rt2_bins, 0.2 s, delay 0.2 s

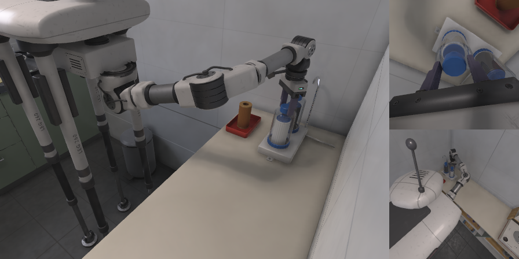R 738 340 205, 0 0 -100, -65 76 0, 53. Base. Camera 872 -501 658, -44 69 -58, 84 54 0

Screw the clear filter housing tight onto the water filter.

0 128 128 128 128 128 211 133 128 128 128
